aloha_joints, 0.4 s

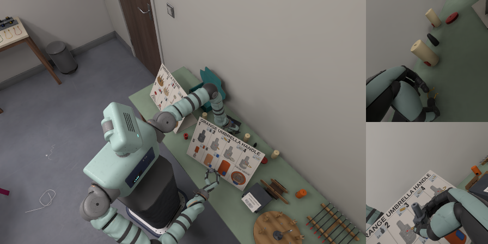R joints 67 16 -90 84 -117 -19 -78, 340 227 225, -58 82 -2, 82 58 -4, 21, tips 13 22 104, 17 54 105, 4 55 105. L joints 54 87 -126 86 136 31 -15, 305 622 8, 4 2 -100, -84 -54 -5, 7, tips 15 -25 91, 15 -51 92, 5 -37 55. Torso joints 299. Base. Camera 494 -172 1382, -33 42 -84, 83 55 -5
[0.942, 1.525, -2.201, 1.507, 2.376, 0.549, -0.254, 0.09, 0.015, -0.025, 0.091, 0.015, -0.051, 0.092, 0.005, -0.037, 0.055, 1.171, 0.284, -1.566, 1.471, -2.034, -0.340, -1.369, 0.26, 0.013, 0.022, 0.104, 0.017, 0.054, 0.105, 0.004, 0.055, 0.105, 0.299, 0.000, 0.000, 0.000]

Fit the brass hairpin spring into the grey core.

[0.979, 1.568, -2.213, 1.549, 2.398, 0.533, -0.289, 0.00, 0.015, -0.029, 0.089, 0.016, -0.046, 0.090, 0.005, -0.037, 0.055, 1.172, 0.284, -1.566, 1.471, -2.034, -0.341, -1.368, 0.07, 0.015, 0.040, 0.098, 0.017, 0.041, 0.100, 0.004, 0.050, 0.103, 0.299, 0.000, 0.000, 0.000]
